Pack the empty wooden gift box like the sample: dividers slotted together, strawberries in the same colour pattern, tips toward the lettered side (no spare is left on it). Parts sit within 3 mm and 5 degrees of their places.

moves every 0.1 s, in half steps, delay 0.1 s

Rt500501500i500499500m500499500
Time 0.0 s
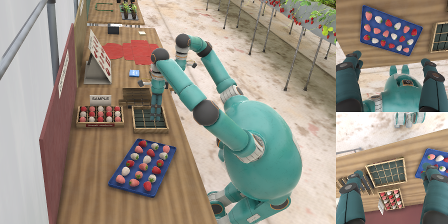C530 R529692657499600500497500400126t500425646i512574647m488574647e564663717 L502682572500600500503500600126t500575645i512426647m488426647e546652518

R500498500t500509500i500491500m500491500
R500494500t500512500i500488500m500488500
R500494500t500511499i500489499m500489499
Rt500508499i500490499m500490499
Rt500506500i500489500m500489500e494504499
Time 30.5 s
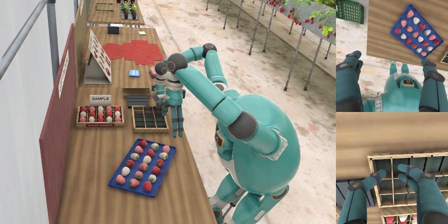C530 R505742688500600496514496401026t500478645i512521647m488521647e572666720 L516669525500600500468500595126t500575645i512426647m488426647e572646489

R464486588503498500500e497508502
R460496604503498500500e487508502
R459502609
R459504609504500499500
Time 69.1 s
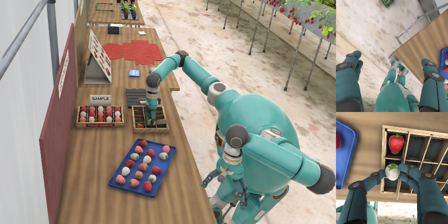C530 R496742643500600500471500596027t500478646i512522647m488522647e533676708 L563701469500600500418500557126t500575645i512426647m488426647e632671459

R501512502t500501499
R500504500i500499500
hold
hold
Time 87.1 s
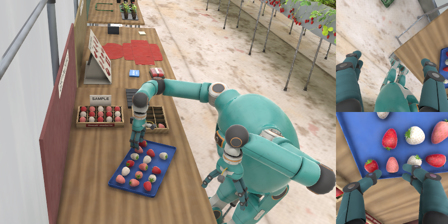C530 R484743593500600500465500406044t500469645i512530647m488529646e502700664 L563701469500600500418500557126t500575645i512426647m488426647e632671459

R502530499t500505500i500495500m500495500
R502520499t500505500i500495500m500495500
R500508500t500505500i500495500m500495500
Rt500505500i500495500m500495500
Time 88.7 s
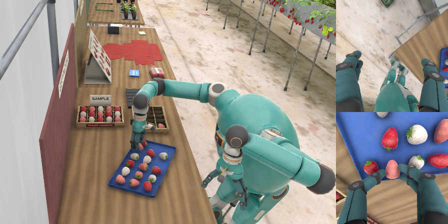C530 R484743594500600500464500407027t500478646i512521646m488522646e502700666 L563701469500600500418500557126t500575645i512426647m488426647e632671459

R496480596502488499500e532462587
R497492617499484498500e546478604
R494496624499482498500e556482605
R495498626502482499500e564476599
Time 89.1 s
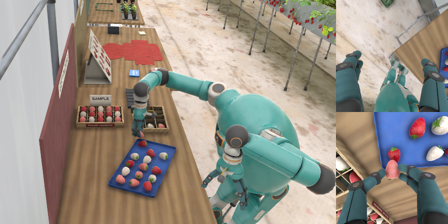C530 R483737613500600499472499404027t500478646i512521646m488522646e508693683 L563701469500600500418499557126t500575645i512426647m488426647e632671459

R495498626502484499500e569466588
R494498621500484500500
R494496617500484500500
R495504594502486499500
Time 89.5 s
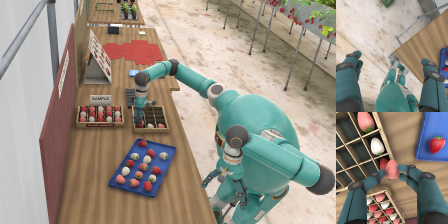C530 R482737640500600499485499401027t500478646i512521646m488522646e524686703 L563701469500600500418499557126t500575645i512426647m488426647e632671459

R497512558503492500500
R498512528503496500500
R499504508500498500500
hold
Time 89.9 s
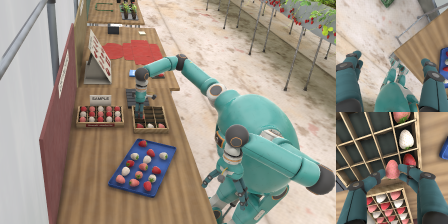C530 R481739655500600500492500400027t500478646i512521646m488522646e532682709 L563701469500600500418499557126t500575645i512426647m488426647e632671459

hold
R500502500
R500512497i500499500m500498500
R500524497
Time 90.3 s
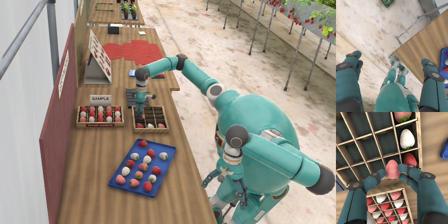C530 R481739655500600500492500400027t500478646i512521646m488522646e533682709 L563701469500600500418500557126t500575645i512426647m488426647e632671459

R500526497
R499522498t500502500
R500514500
hold
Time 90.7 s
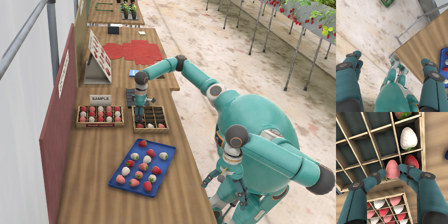C530 R481744654500600500492500400027t500478646i512521647m488522647e532683709 L563701469500600500418500557126t500575645i512426647m488426647e632671459

hold
hold
Rt500499500i500501500m500501500
hold
hold
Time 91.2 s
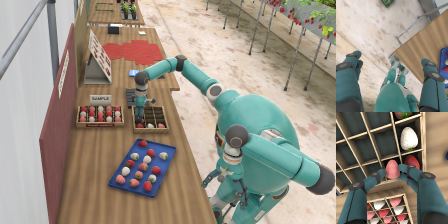C530 R481745654500600500492500400028t500477646i512521647m488523647e532683709 L563701469500600500418500557126t500575645i512426647m488426647e632671459

Rt500499500i500501500m500501500
hold
hold
Ri500501500
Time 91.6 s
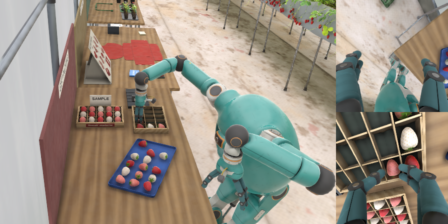C530 R481744654500600500492500400031t500476646i512523647m488524647e532683709 L563701469500600500418500557126t500575645i512426647m488426647e632671459

Rm500501500
Rt500499500
Ri500501500
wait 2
R500480497t500493500i500507500m500506500
R502462486500502500500m500507500
R514466451500512500500
R524484412500522500500t500497499
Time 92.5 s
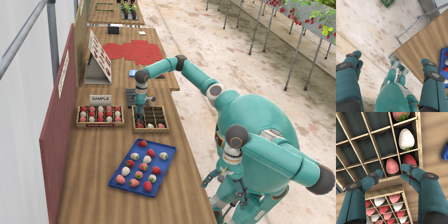C530 R481740653500600500491500400041t500470646i512528647m488528647e532683709 L563701469500600500418500557126t500575645i512426647m488426647e632671459

R528496390500528500500
R531500381500530500500
R533502379500530500500
R533502379500530500500
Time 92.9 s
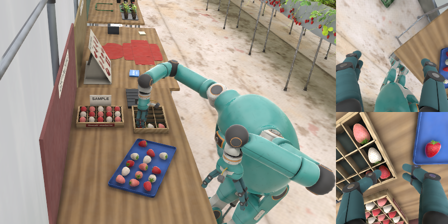C530 R487738631500600500473500404046t500468645i512530647m488531647e519689698 L563701469500600500418500557126t500575645i512426647m488426647e632671459

R533502379500532500500
R534502381500532500500e447518396
R532502385500530500500e457510396
R528504397497526500500e469506407
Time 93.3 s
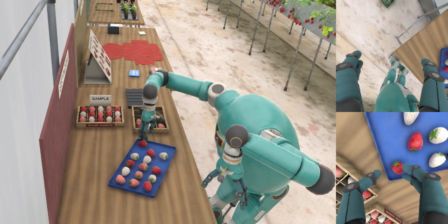C530 R495738605500600501451500413047t500467645i512530647m488531647e506695677 L563701469500600500418500557126t500575645i512426647m488426647e632671459

R520514430497518500500
R509520464498510501500
R504516488
hold
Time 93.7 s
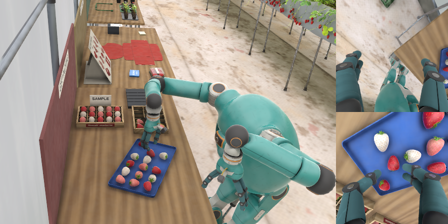C530 R499741588500600500439500420047t500468645i512530647m488531647e501697662 L563701469500600500418500557126t500575645i512426647m488426647e632671459

hold
R500500500
R500502500t500504500i500495499m500495499
R500516500m500494499
R500532500t500505500i500495500
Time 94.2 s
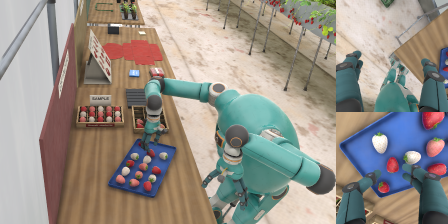C530 R500742588500600500439499421045t500468645i512530647m488530647e501698662 L563701469500600500418500557126t500575645i512426647m488426647e632671459

R500534500t500504500i500496500m500495500
R500528500t500504500i500496500m500496500
R501516502t500504500i500495500m500496500
Rt500504500i500496500m500496500
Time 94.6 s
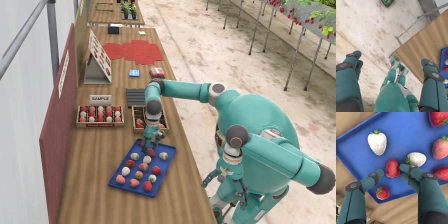C530 R499748588500600500439500421033t500474645i512524646m488524646e501701663 L563701469500600500418500557126t500575645i512426647m488426647e632671459

R500500500t500504500i500496500m500496500
Rt500499500i500495500m500496500
Rt500502500i500499500m500499500
Rt500502499
Rt500504499i500500499
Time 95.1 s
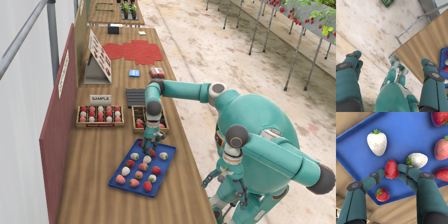C530 R500749588500600500439499421028t500475646i512520647m488520647e501701663 L563701469500600500418500557126t500575645i512426647m488426647e632671459

Ri500499499
hold
R500496500
R500482500i500498500m500498500
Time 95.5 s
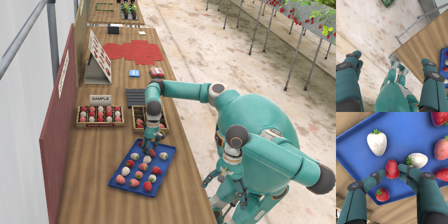C530 R500749588500600500439499421027t500477645i512521646m488521647e501701663 L563701469500600500418500557126t500575645i512426647m488426647e632671459

R500464503500498500500
R498452514502496499500
R497452531502492499500
R496466564500486500500
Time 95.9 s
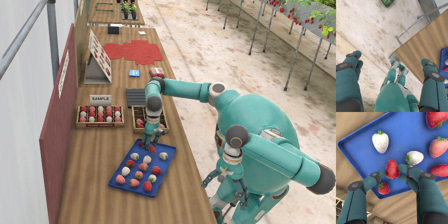C530 R499742589500600500441500420027t500477645i512521647m488521647e501698663 L563701469500600500418500557126t500575645i512426647m488426647e632671459

R495482594500478500500
R493492612500474500500
R494496617500472500500
R494498617502472499500
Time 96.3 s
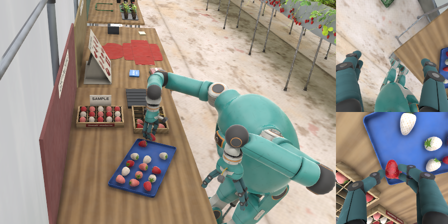C530 R498737608500600500453500412027t500477645i512520647m488521647e507694681 L563701469500600500418499557126t500575645i512426647m488426647e632671459

R492498618502472499500e577460600
R494496617500470500500
R494496617500470500500
R494498609502474499500
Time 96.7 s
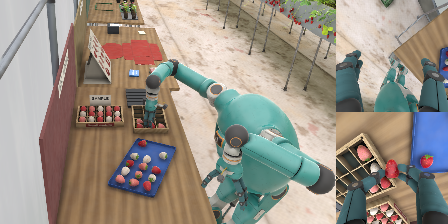C530 R497737634500600499473499404027t500477645i512520647m488521647e524686703 L563701469500600500418499557126t500575645i512426647m488426647e632671459

R493498598502476499500
R495506569500482500500
R498512538500490500500
R499510516
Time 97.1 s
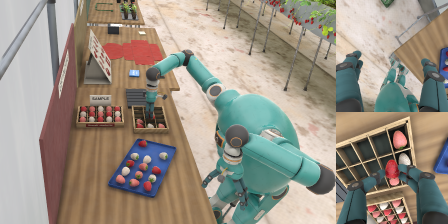C530 R495737654500600499490499400027t500477645i512520647m488521647e542675713 L563701469500600500418499557126t500575645i512426647m488426647e632671459

hold
hold
R500500500
R500502500
R500514500t500501500m500498499
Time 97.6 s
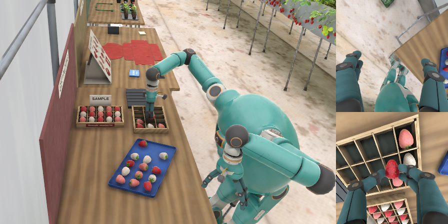C530 R495738656500600500492500400027t500477645i512520647m488521647e543674714 L563701469500600500418500557126t500575645i512426647m488426647e632671459

R502526499
R502528499
R500522500i500499500m500499500
R500512500
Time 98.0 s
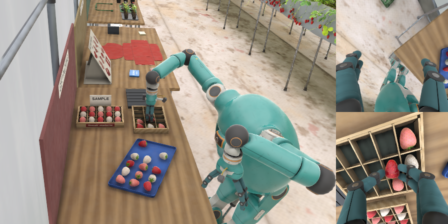C530 R495743656500600500492500400027t500477646i512520647m488521647e542675714 L563701469500600500418500557126t500575645i512426647m488426647e632671459

hold
hold
R500500500t500499500i500501500m500501500
hold
hold
